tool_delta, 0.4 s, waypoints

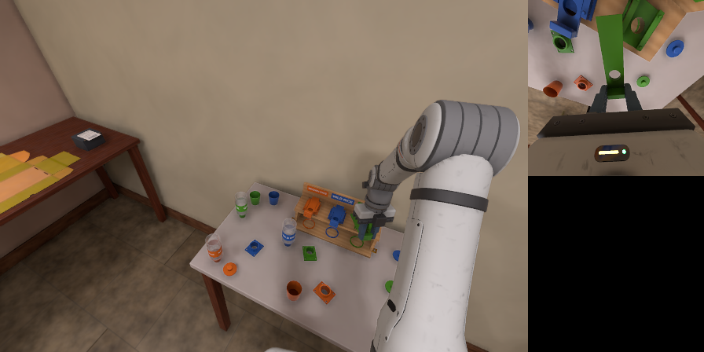R 344 668 480, 1 99 -16, 100 1 9, 30. Base. Camera 856, 0 65 76, 100 0 0

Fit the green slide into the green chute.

R519506496506500537494 B500500500
